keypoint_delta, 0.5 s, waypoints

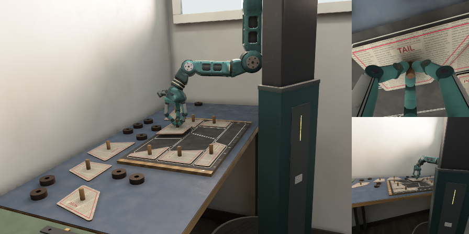R -21 410 1380, 0 100 0, 94 0 35, 8, tips 0 -12 151, 10 6 152, -11 6 152. Base. Camera 1287, -2 27 96, 100 6 0

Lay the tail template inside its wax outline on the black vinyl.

R499515501494499498503500501t500520488i477486483m524486483 B500500501
